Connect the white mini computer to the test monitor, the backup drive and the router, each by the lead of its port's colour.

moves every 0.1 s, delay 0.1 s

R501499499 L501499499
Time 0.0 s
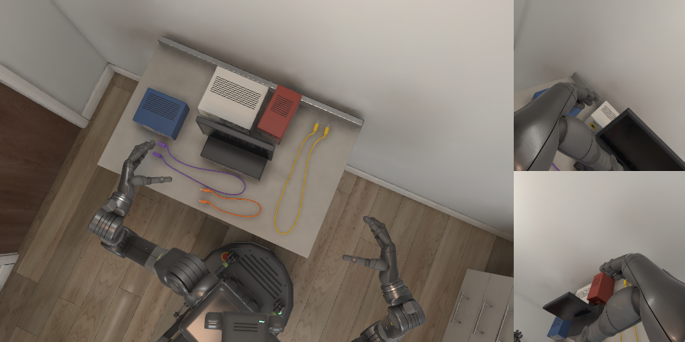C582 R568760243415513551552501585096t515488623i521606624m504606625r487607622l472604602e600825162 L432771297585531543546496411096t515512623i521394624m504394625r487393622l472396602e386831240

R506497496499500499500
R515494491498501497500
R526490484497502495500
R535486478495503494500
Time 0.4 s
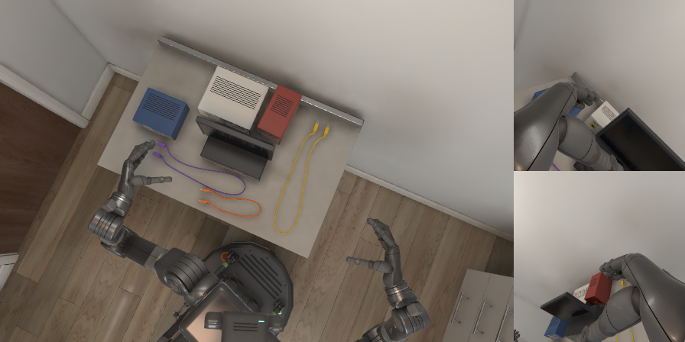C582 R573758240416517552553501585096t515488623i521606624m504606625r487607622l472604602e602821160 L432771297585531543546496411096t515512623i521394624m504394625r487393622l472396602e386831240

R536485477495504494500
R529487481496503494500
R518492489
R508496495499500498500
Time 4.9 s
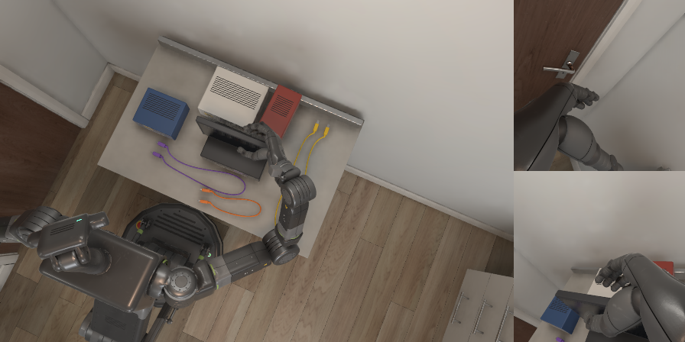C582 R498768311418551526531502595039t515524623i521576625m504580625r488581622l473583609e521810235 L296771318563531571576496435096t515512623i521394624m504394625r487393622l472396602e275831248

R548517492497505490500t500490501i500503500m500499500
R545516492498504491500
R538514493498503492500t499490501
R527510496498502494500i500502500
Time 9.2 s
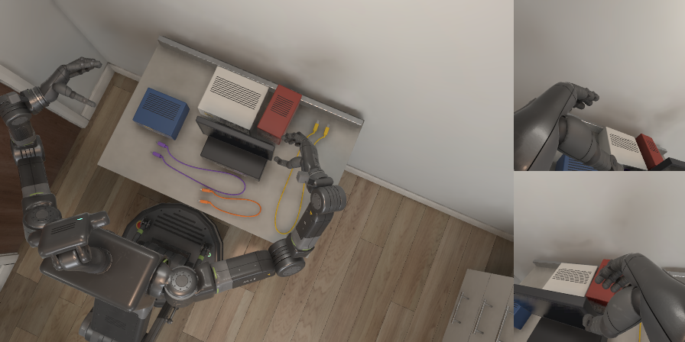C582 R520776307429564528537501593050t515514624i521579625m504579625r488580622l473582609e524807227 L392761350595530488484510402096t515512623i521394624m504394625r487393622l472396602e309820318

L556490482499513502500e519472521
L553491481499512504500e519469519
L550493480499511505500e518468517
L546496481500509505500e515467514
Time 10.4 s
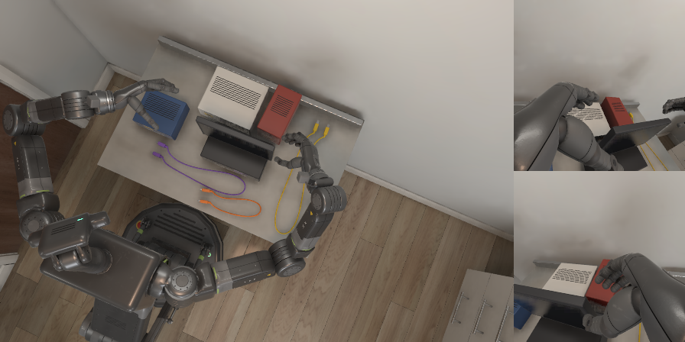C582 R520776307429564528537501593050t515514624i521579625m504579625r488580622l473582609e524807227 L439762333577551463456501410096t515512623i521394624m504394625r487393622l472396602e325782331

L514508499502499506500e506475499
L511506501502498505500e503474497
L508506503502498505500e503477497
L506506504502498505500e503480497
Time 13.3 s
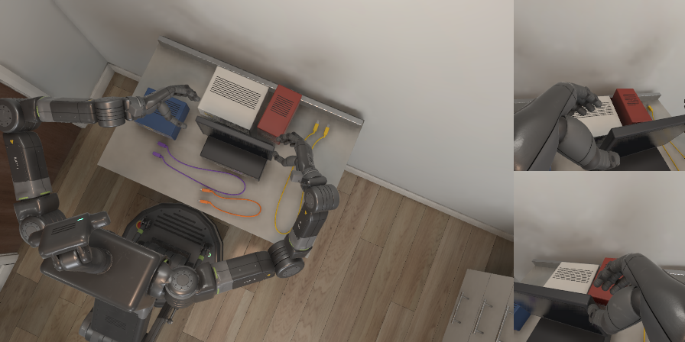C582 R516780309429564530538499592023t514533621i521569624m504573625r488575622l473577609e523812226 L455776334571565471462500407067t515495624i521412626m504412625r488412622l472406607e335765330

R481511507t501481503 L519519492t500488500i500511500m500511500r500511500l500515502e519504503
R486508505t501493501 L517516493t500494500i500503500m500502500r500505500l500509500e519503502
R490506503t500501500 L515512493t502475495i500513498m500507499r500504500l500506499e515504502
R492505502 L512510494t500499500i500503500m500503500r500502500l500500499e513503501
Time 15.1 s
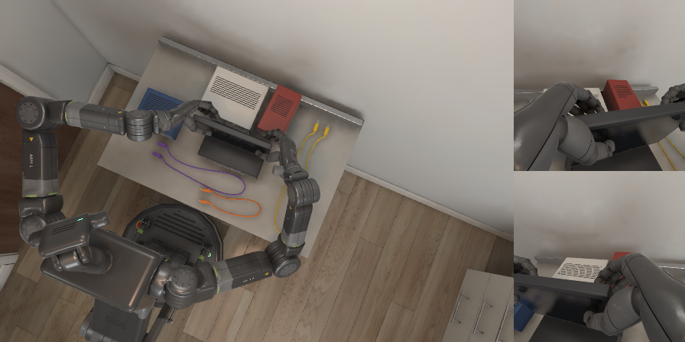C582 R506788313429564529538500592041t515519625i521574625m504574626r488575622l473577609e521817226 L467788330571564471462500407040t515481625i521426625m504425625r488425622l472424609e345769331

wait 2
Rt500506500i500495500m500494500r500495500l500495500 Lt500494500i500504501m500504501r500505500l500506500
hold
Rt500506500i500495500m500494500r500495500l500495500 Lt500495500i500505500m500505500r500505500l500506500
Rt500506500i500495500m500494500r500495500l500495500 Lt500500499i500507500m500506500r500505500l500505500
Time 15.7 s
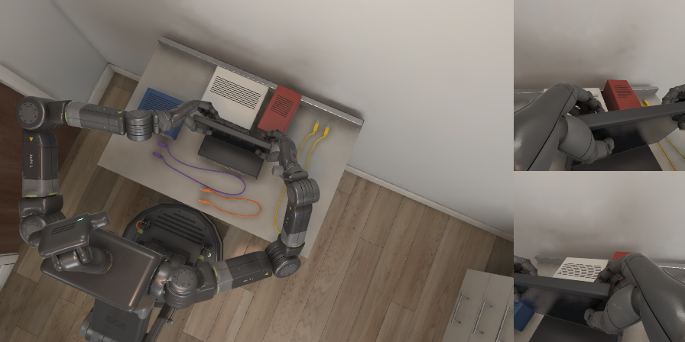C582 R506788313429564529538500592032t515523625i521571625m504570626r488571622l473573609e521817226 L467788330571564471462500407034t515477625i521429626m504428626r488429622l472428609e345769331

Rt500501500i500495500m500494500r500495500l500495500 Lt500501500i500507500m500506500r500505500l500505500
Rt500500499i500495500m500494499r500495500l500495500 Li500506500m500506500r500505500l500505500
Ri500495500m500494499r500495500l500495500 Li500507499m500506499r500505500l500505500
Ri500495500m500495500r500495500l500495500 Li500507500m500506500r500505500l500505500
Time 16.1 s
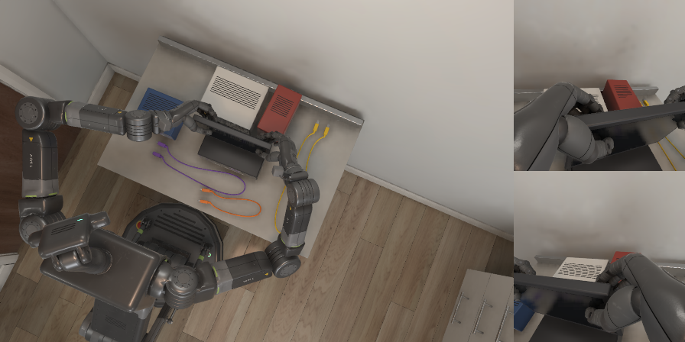C582 R506788313429564529538500592024t515524625i521564626m504562625r488564622l473566609e521817226 L467788330571564471462500407026t515478625i521438626m504436626r488436622l472435609e345769331

Ri500494500m500496500r500495500l500495500 Li500506500m500505500r500505500l500504500
Ri500494500m500495500r500495500l500495500 Li500506500m500505500r500505500l500504500
Ri500494500m500495500r500494500l500495500 Li500507500m500506500r500505500l500505500
Ri500494500m500495500r500494500l500495500 Lm500505500r500505500l500505500
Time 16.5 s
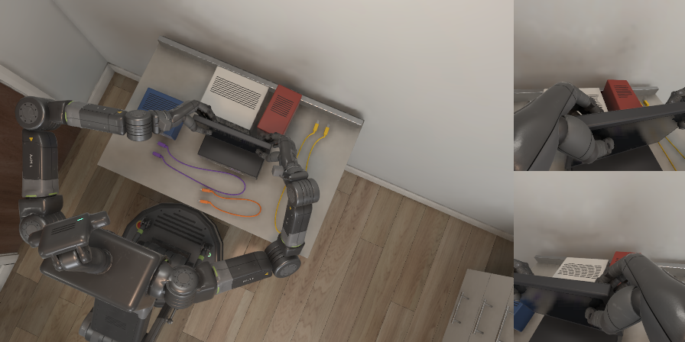C582 R506788313429564529538500592018t515524624i521557626m504556625r488558622l472560609e521817226 L467788330571564471462500407018t515478625i521446626m504443625r488442622l472441609e345769331

Rt500502500i500496500m500499500r500494500l500494500 Li500502499m500505500r500506500l501505500
Rt502525493i499489495m500495497r500495500l500494500 Lt502474493i499513494m500505497r500508500l501507500
Rt505546479i498479488m501489493r501493497 Lt505453479i498524487m501510493
Rt508556464i498471481m501484490r502490495 Lt509442464i496532480m501514490r502510495l500503500
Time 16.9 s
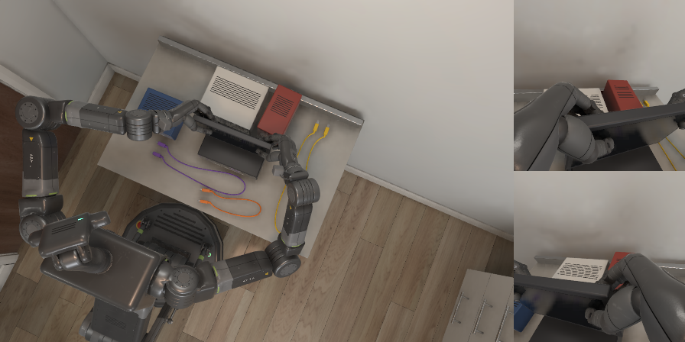C582 R506788314429564529538500592013t515526624i521553626m504554625r487554623l472552609e521817226 L467788330571564471462500407013t515476625i522448625m504447625r487448623l472448609e345769331

Rt508554466r502489495 Lr503513494l502504499
Rt508555465i497469482m500482491l500498500 Lt509443464i496534480m500516491
Rr501489495 Lr502512494l502505498
Rm500482490
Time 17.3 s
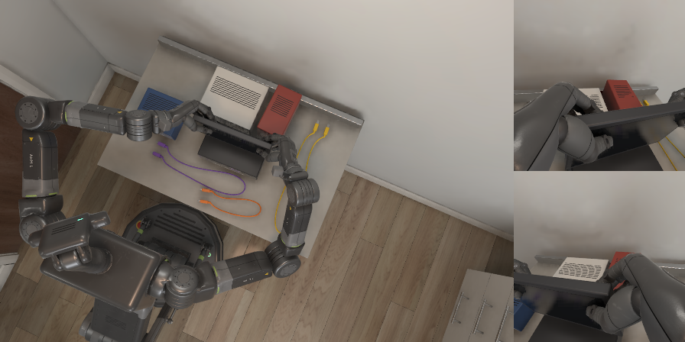C582 R506788313430565529538499593011t515527624i521553625m505554625r488554623l472551609e521817226 L467788330571565471462500408011t515474624i521449626m505448625r488448623l472449610e345769331

Lm500515491
R499497499e499501504 L499497498
R498491498 L498491497
R498484497 L498484496
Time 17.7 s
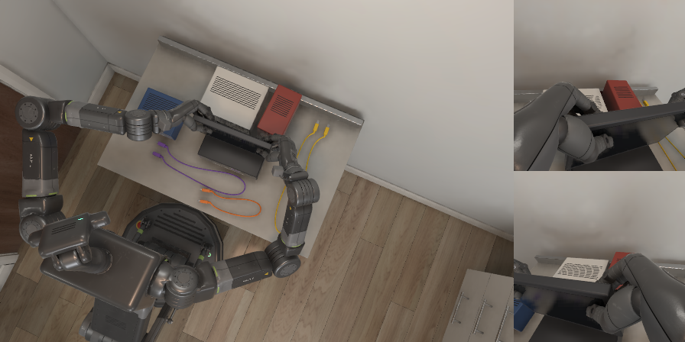C582 R506788313430565529538499593011t515527624i521553625m503554626r487554623l472550609e521817226 L467788330571564471462500408011t515475624i521449626m504448625r488449623l472449609e345769331

R497477495r502488494 L497476495
R496475494 L496473494
R496480495 L495481496
L496488499
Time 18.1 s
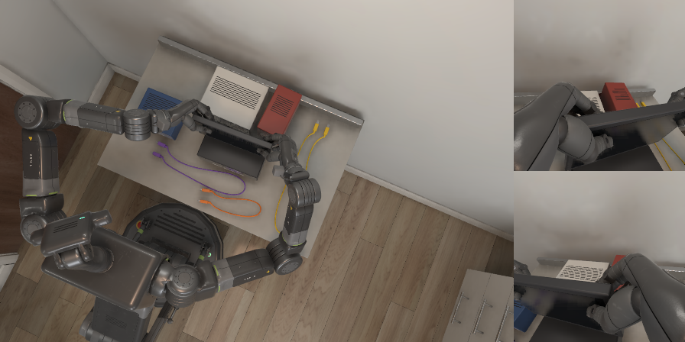C582 R506781312429565529538499593011t514527624i521553625m503554626r486554623l472550609e522813228 L467782328571564471462500408011t515475624i521449626m504448625r488449623l472450609e345765330

Lm501514492l504504498
L498494500
hold
Rt510555464r504487494 Lr501511494l503503499
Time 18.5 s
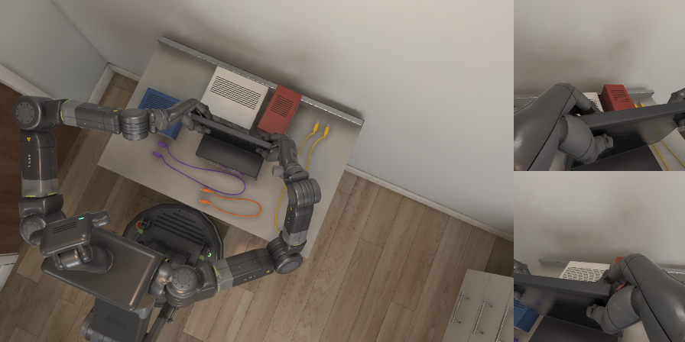C582 R506780312429564529538499593011t514527624i521553625m503554626r486553623l472550609e522813229 L466781328571564471462500408011t515475624i521449626m504448625r488449623l473449609e345765330

R498496497499501500500
R497496497 L496495498
Rt509555465r501488494
hold
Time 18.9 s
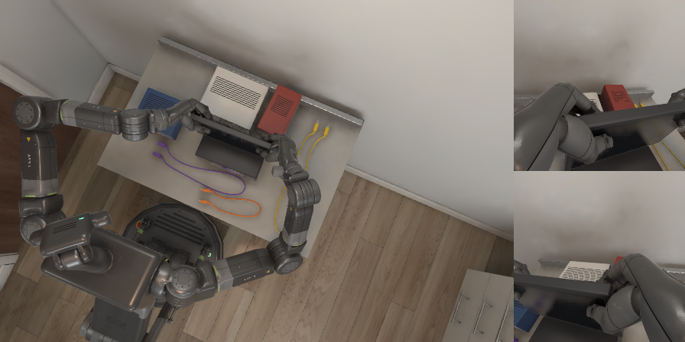C582 R505780312429565529538500592011t515527624i521553626m503554626r488554623l472550609e522813228 L466780328571564471462500408011t515475624i521449626m504448625r488449622l473449609e345765330

hold
R493486501 L492486502
R486475504r503487493 L485474505e490488497
R478462507e500486513 L477461509e484485495
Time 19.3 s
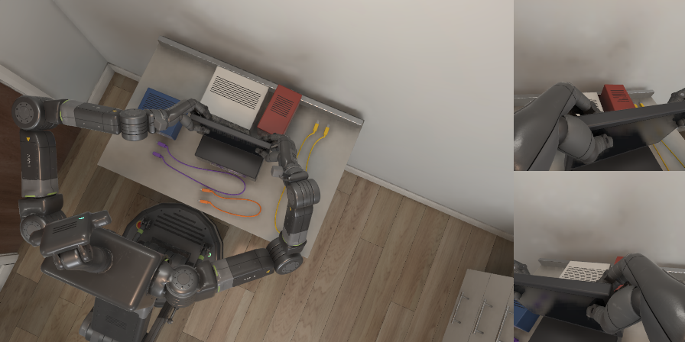C582 R505779312429565529538500592011t514527624i521553625m503554626r486554623l472550609e522812229 L466780328571564471462500408011t515475624i521449626m504448625r488449622l473449609e344765330

R473458510e496476530 L473457512e483486494
R471460516499501500500e492475537 L471460518499500500500e482491496
R471465524 L470465526i496533480m501513493l501503498e481497497
R471478533499502500500 L470477534e483503499
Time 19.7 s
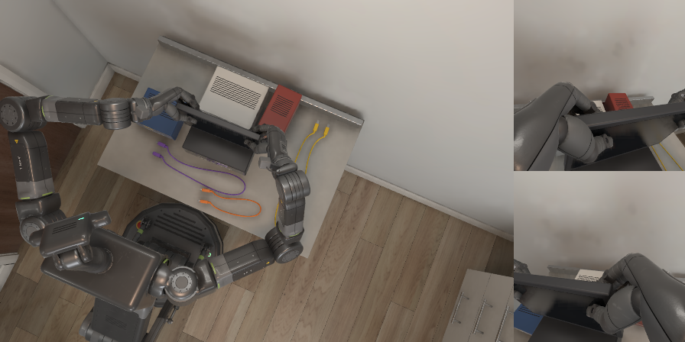C582 R495764318429564530539500592011t515527624i521553626m503553626r487553622l472550609e520800244 L456764334571564471461500408011t515475624i521449626m504448625r488449622l473449609e335760328

R472488538 L471487539500500501500e483508500
R473494541 L472494542e485511501
R473495542 L472496543e489512503
R473496541 L472496543499500500500e492511502
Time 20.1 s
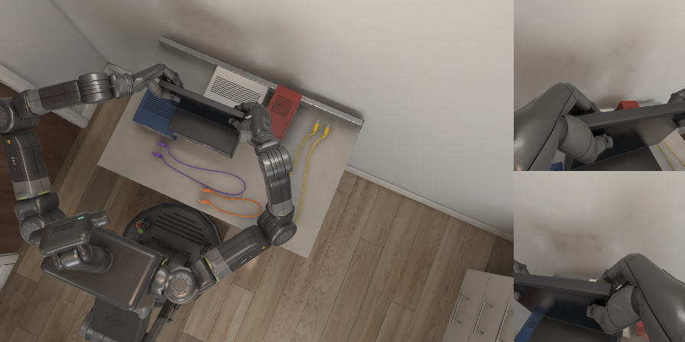C582 R484761333430565530539500592011t515527624i521553626m503554626r487553622l472550609e513796256 L445760350570564470461500408011t515475624i521449626m502448625r488449622l472449609e329764328

R473497541500502500500 L472497543e493510501
R473496541 L473496542500500500500e499507502
R474495541 L473495542e502506502
R474496541 L473495542500500501500e506505502
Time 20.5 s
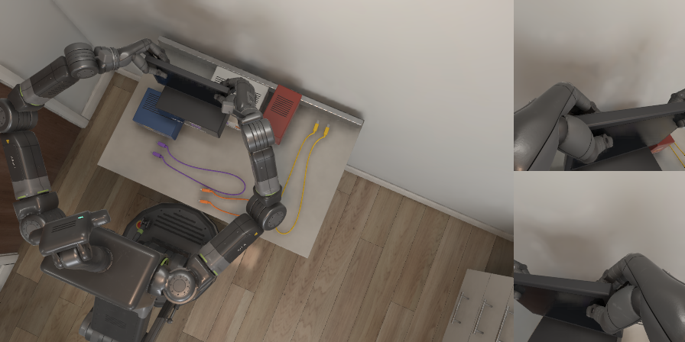C582 R475761349430565531540500592011t515527624i521553626m503554626r487553622l472550609e507793264 L436761365571564469460500408011t515475624i521449626m502448625r488449622l472449609e327767329

R474496541 L474496542m503513492r502512493e510502502
R475497540500502500500 L474497541e514501503
R475495540 L474496541500500500500e518498503
R475497540 L474496541e525496503
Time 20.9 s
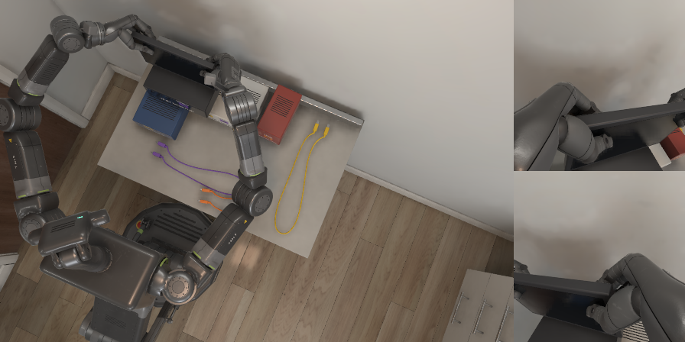C582 R463761368430565531541500591011t515527624i521553626m503554626r487553622l472550609e493785276 L425761385570564469459500409011t514475624i521449626m501449625r487449622l472449609e331769330

R476499539 L475499540e530493502
R481512531 L480511532e525499503
R487526521 L486526522m504513492r502511494l501502499e514509504
R495538510 L493538510e499521505
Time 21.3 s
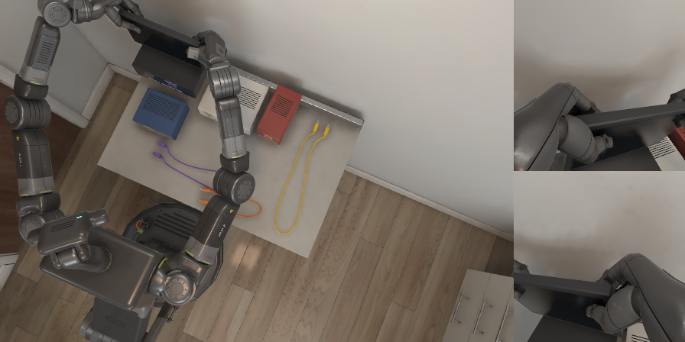C582 R454764383431565531541500591011t515527624i521553626m503554626r487554623l472550609e483782282 L416764401570564468459500409011t514475624i521449626m501449625r487449622l472449609e338770331

R500538501 L498538502e490524504
R502531496 L499531496500500501500e491521502
R501524495500501500500 L499524496e496516501
R501515496 L499514497e499510500
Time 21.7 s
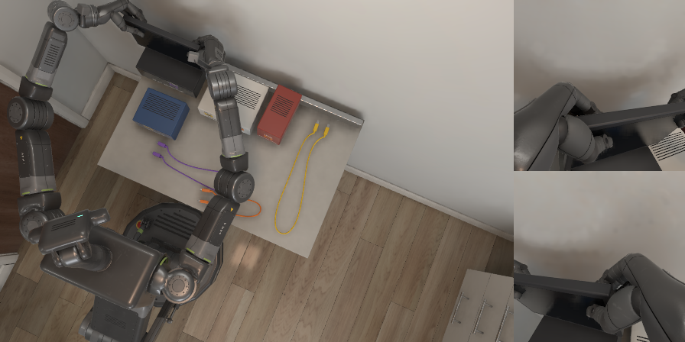C582 R453779385431565532541500591011t515527624i521553625m503554626r487554623l472550609e485792281 L415779403570564468459500409011t514475624i521449626m502449625r487449622l472449609e333777332

R501513496 L499511497e501507500
R502508497 L499507497e502504500
Le504500500
hold
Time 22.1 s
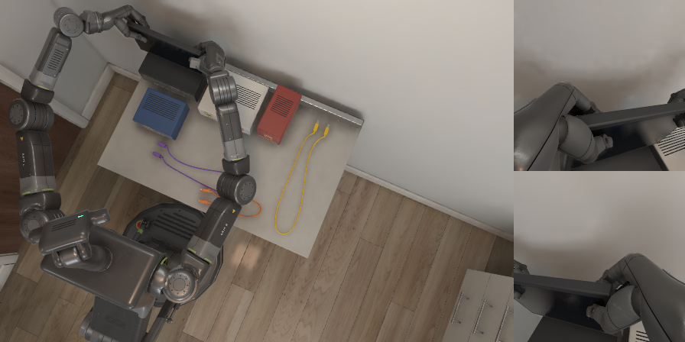C582 R453786385431565532542500591011t515527624i521553626m503554626r487553622l472550609e486797280 L415786403570564468458500409011t515475624i521449626m502449625r487449622l472449609e331781332

L499494497
Lm503514492l500502500
R501497497 L499497498
R501500497 L499499498
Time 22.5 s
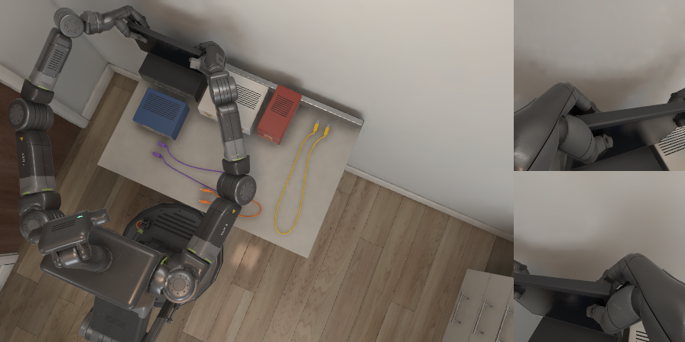C582 R453785385431565532542500591011t515527624i521553626m503554626r487553622l472550609e486797280 L415785403570564468458500409011t515475624i521449626m503448625r487449622l472449609e331781332

R501503497 L499502497t509443464m502513492r502512493l501503499
R501504497 L499503497
R501502497 L499501497
hold
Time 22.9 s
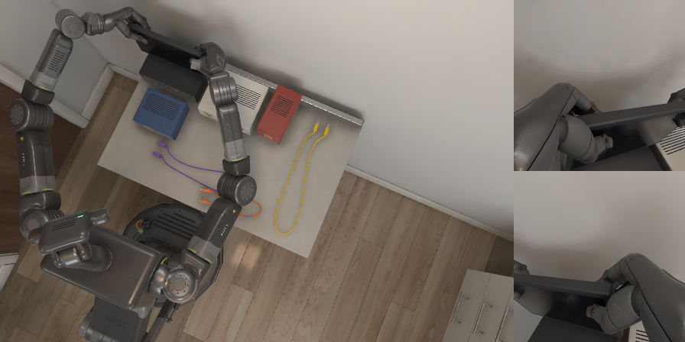C582 R453787385431565532542499591011t515527624i521553626m503554626r487553622l472550609e486799279 L415787403570564468458501409011t514475624i521449626m503449625r485450622l472450609e330783332

L500499498r505513494l501503499
L501499499499499501500
hold
hold
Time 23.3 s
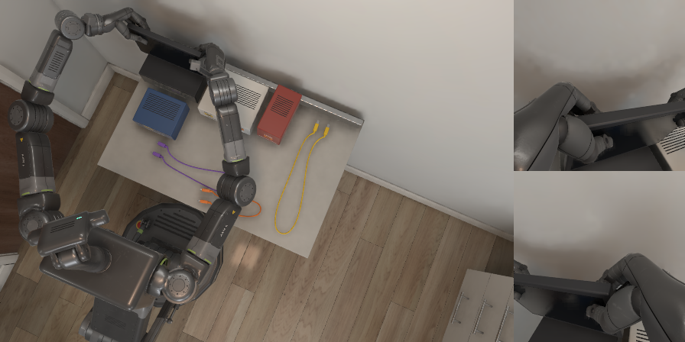C582 R453787385431565532542499591011t515527624i521553626m503553626r487553622l472550609e486799280 L414788402570564468459501409011t515475624i521449626m503449625r487450622l472450609e331783332

R500500499t506545478i498476487m502486492r502490495 L500499498500500500500t505452477i497525486m502510494r502510495
R498498499500501500500t501517496i499491497m501495498r501496498 L498498498t501482496i499509497m501503499r501503498l500501500
Rt500499500i500501500m500501500r500501500l500501500 L498497498t500501500i500499500m500499500r500499500l500499500
R498498499l500502500 Li500499500r500498500l500498500
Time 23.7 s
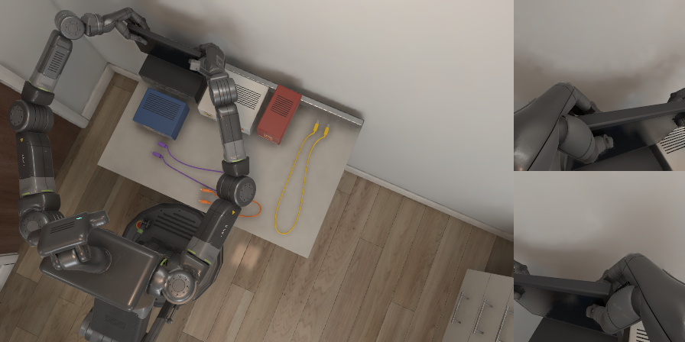C582 R453787385431565533542499591013t515526624i521553626m503554626r487554622l472550609e486799280 L414788402570564468458501409013t515477625i521449626m503448625r486450622l472450609e331783332

R499498499500500499500t501500499i500502500m500502500r500502500l500503500 Lt500500499i500498500m500498500r500498500
R500497498t501501499i500503500m500503500r500503500l500503500 L499497499t501499499i500497500m500497500r500497500l500497500
R505493496t501499499i500508500m500507500r500507500l500506500 L495494501t501500499i500492500m500492500r500493500l499492500
R512488493t501496500i500513500m500513500r500510499l500515500 L489488504t501501500i500486500m500487500r500485500l499485500
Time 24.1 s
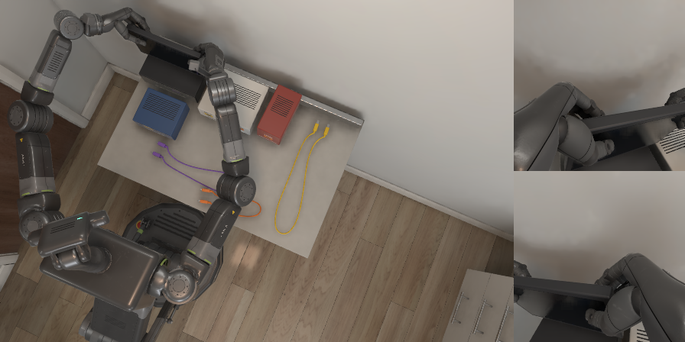C582 R453787385431565533542499591019t514522624i521556625m503557626r487557622l472553609e486798280 L414787402570564468458500409019t515480624i521446626m503446625r486446622l472447609e331782332

R520480489t501492500i500516500m501516500r500513499l500520500 L481480507t500505500i500483500m501483501r500483500l500483500
R526475486t500489501i500517500m501517500r500515500l501517501 L474475510t500510500i500482500m501483501r501482499l500481500
R528472485t500494501r500514500l501514500 L472472510t500510500i500487500m501487500r501487499l500485500
R528473485t500499501l501509499 L473473510t500503500r501492500l501490500
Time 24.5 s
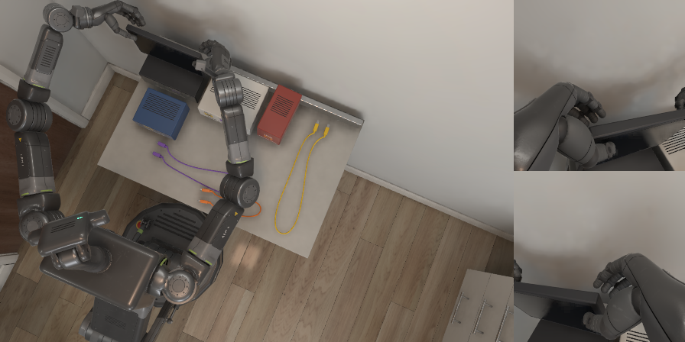C582 R460779381431565533542499591049t515513624i521576626m504576626r487573622l472575610e490793278 L405780406570564468459500409048t515488624i521425626m504425626r487426622l471425609e333777332

R522478487t500502500 L479478507t500497500
R517483491 L484484505t500495500
R508491494 L492491501
R503496497
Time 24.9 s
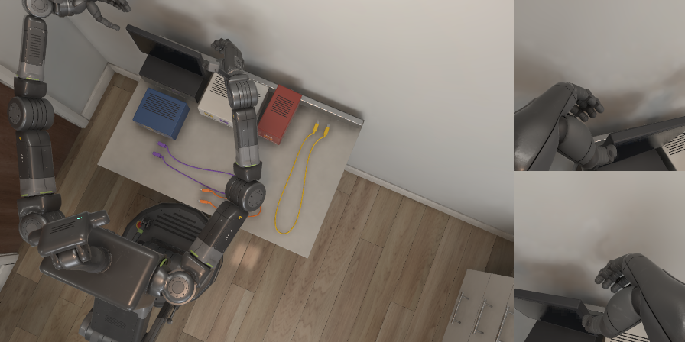C582 R468772377431565533542499591051t515514625i521579626m504579626r487580622l473582609e493789276 L397772410570564468458500409051t515487624i521421626m504421625r488420622l473418609e340769331

hold
L500499498
hold
hold
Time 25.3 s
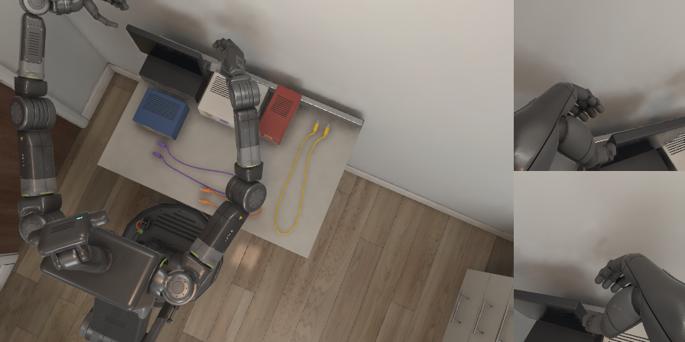C582 R469772377431565532542499591051t515514625i521579626m504579626r487580622l473582609e493789276 L397772410570564468459500409050t515486624i521421626m504421625r488420622l473418609e341768331

hold
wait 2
R502499498 L502500496
R503499498 L503500495
hold
